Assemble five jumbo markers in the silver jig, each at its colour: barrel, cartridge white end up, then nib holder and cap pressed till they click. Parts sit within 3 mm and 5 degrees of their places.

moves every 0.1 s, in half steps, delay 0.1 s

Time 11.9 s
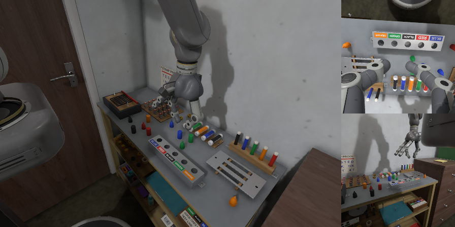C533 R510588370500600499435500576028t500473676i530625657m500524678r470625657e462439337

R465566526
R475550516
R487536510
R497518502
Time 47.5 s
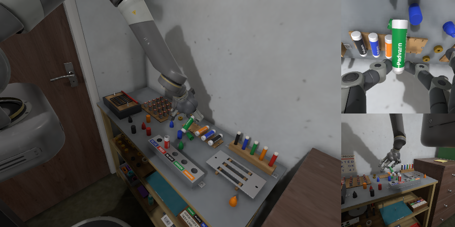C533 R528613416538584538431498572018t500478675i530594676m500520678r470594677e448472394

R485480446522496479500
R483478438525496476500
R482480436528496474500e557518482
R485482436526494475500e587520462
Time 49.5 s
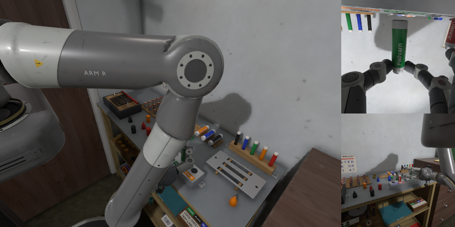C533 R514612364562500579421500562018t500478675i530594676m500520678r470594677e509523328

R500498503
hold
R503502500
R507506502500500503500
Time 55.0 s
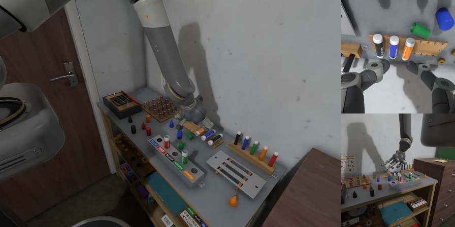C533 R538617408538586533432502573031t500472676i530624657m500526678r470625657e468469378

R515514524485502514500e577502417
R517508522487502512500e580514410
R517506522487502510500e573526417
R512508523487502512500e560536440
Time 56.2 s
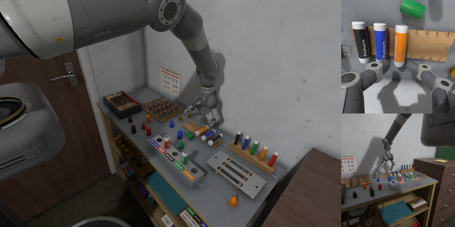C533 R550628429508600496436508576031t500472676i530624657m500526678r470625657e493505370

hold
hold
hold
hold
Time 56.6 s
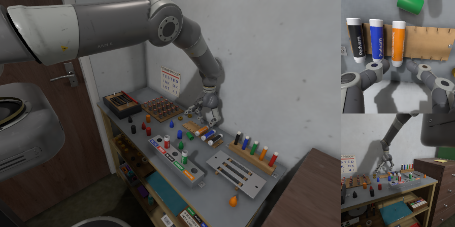C533 R551629430506600493436509576031t500472676i530624657m500526678r470625657e492508371

R503510500t500501500m500499500
R504520499500498500500
R504526499
R503524500t500501500
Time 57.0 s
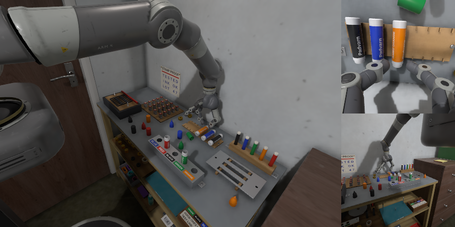C533 R551632430506600493436509576030t500472676i530624657m500526678r470625657e492510372

R500518500
R499512498
R499510498
hold
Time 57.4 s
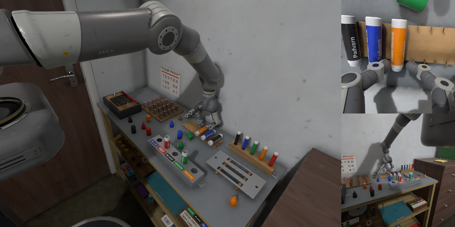C533 R551635430506600493435509576027t500475675i530624657m500525678r470625657e492513372

Rt500498501
Rt500497501
Rt500498501m500496500
Rt500499500m500495500
Rm500495500
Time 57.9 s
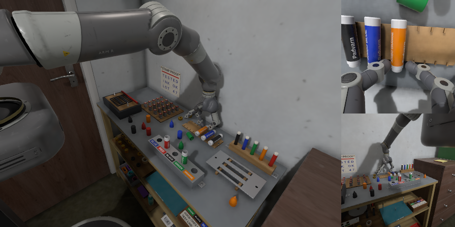C533 R551636430506600493435509576025t500475675i530624657m500523678r470625657e492513372

Rm500495500
Rm500495500
Rt500502500m500495498
Rt500509497i500494505m500484493r500496503
Rt500516494i500493506m500475488r500493506
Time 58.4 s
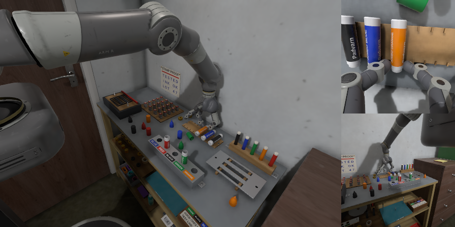C533 R551636430506600493435509576020t500475675i530624657m500518678r470625657e492514372

R502500499t500518493i500493506m500473487r500493506
R502490499i500492506r500492506
R500478497502500499500i500492506r500492506
R497462490505500494500i500492506r500492506
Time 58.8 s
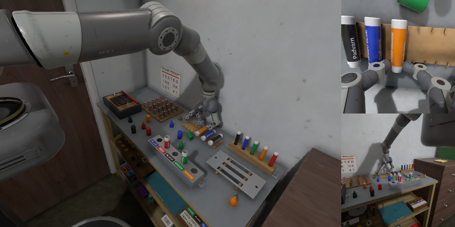C533 R551635430506600493435509576017t500477675i530615665m500517677r470616664e493511372

R492452479512498489500i500492505r500492505
R486454468516496485500i500492505r500492505
R482462459518496484500i500492505r500492505
R481466454521496484500i500492504r500492504
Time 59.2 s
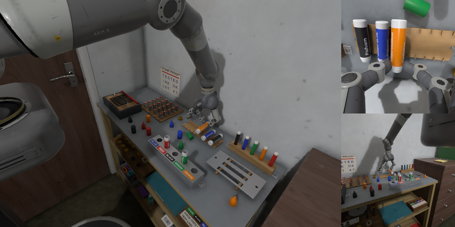C533 R550625425516599503435508575017t500477675i530606671m500517677r470606671e492489363

R480470450522496483500e482414459
R478474447521494482500e467422482
R477480452520494483500i500496502r500495502e454436515
R480486463518496487500
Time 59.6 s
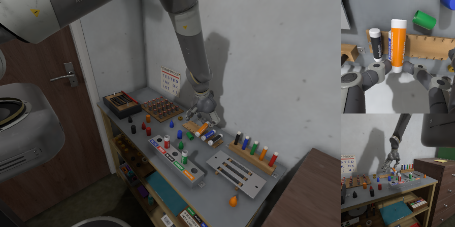C533 R546619413529594520433505574017t500477675i530599675m500517677r470599674e485472360

R482488466516496488500
R483486460518496484500e435482569
R482482456521496482500e455488544
R482482449523496478500e485496514
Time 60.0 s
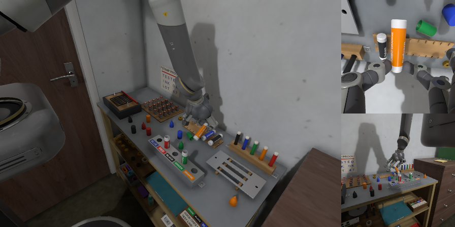C533 R541616405538586534431502573017t500477675i530596676m500517677r470595676e473467371

R482484443525496476500
R481486442525494476500
R478488444525494476500
R477490442526494475500
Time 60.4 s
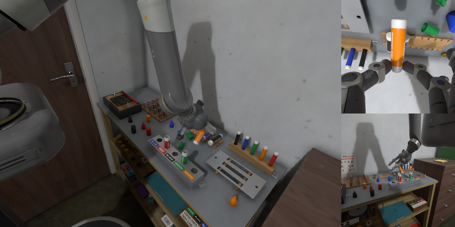C533 R538612395549573548430500571017t500477675i530596676m500517677r470595676e475467369

R478492444528494477500
R477494442528494477500
R477494442528494477500
R477496440528492477500
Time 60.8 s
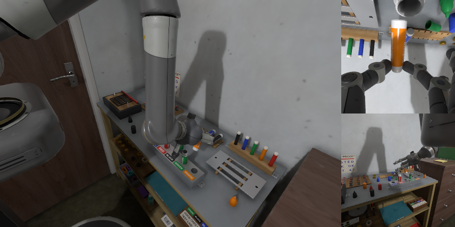C533 R533609382558552562427500569017t500477675i530596676m500517677r470595676e488476358

R476498438529492476500
R476500438529494476500
R475504436529494476500
R475510436528494477500
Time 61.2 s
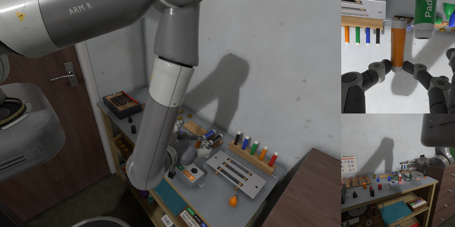C533 R527607366563525574424499565017t500477675i530596676m500517677r470595676e506497328

R477518440524494479500
R482522453521494482500
R490526473515496486500
R495522486508498491500
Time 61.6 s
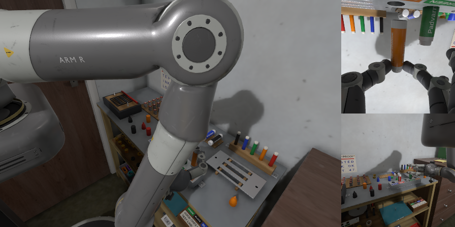C533 R523610354562503579421500562017t500477675i530596676m500517677r470595676e509516308

R498510497
hold
hold
R504504502
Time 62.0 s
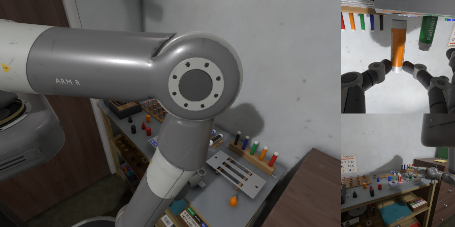C533 R522612354561500579421501561017t500477675i530596676m500517677r470595676e508518306

R510508503
R507510502
R501510502
R499510498
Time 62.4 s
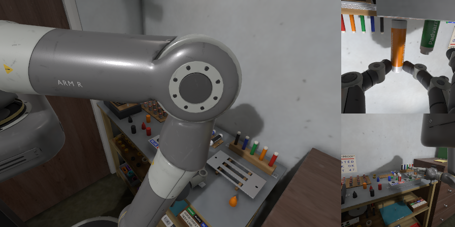C533 R523614354561500579421501561017t500477675i530596676m500517677r470595676e509520306

R499510498
R500506500
hold
hold
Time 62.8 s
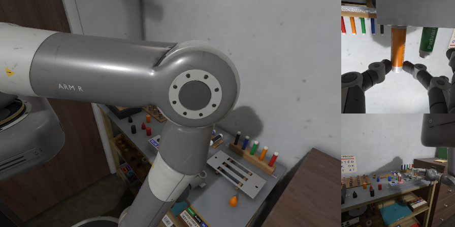C533 R523616354561500579421501561017t500477675i530596676m500517677r470595676e509522306

hold
R500508500
R500518500
R500524500
R500526500
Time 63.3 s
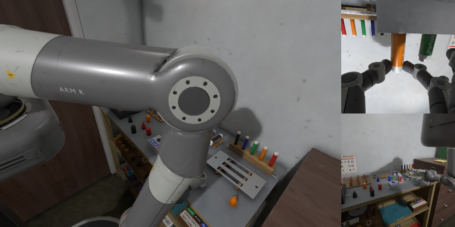C533 R523619354561500579421501561017t500477675i530596676m500517677r470595676e508525306

R500524500
R500520500
R500510500
hold
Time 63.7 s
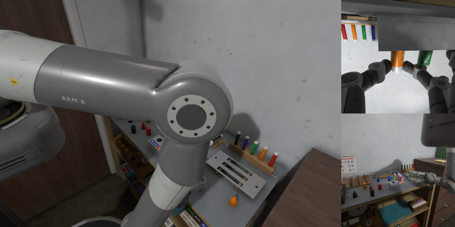C533 R523623354561499579421501561017t500477675i530596676m500517677r470595676e508529306

hold
Rt500518493i500499500m500475489
Rt500514495m500480492
Rt500505499m500493498
Rt500499500i500501500m500501500
Rt500498500m500502500
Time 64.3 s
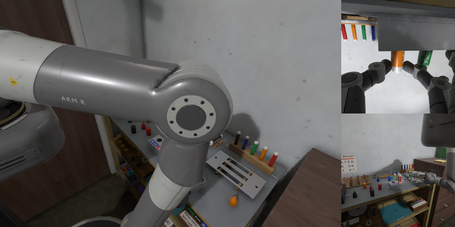C533 R523623354561499579421501561020t500476675i530595676m500519678r470595676e508529306

Rt500497500m500503500
Rt500497500
Rt500497500
Ri500508496m500504500r500508496
Rt500500501i500517491m500504500r500516491
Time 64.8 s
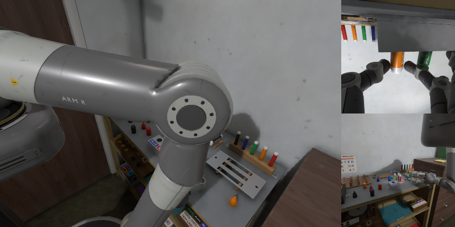C533 R523623354561500579421501561026t500473675i530596676m500521678r470595676e508529306

Ri500521487m500504500r500517491
R500496500t500500501i500518487r500516490
R500480500i500510492r500514490
R501460502498502501500i500508493r500511491
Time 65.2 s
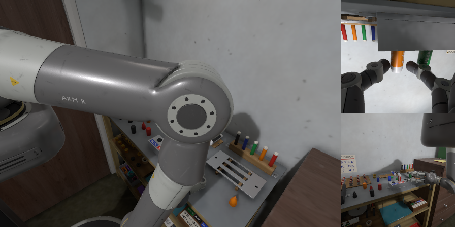C533 R523623354561500579421501561030t500472676i530615665m500525678r470614665e508529306

R506440511490502510500i500508493
R511432522480504517500i500508492r500504496e500378580
R520444543476506521500i500509492r500502498
R529464558472506523500i500505496
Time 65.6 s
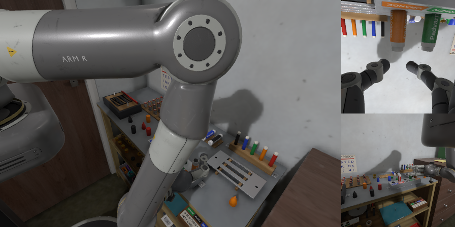C533 R526609359563517576423500564030t500472676i530620661m500526678r470624657e508503321

R533480563472506523500i500505496
R531490564472506523500
R529500561471508524500
R530504560471508524500
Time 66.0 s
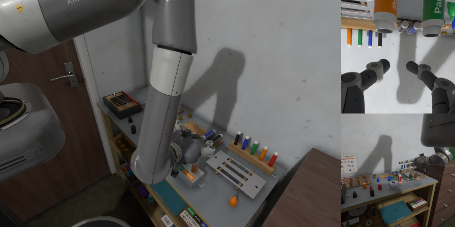C533 R533607373560543567426500567030t500472676i530624658m500526678r470624657e495481350

R529508558471508524500
R529510558472508526500
R529512558472506526500
R529514556469506526500
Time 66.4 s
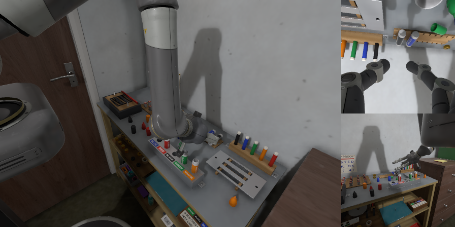C533 R539610386553567553429501570030t500472676i530623658m500526678r470624657e479470367

R528516554469508526500
R526516551471508524500
R522516543476506521500
R521514534480506517500
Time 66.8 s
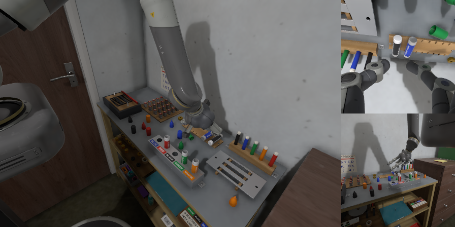C533 R544614397542584535431504573030t500472676i530623658m500526678r470624657e473467372

R517516530482506516500
R513516528482504513500
R515510524486502511500
R516508521489502508500e568522411
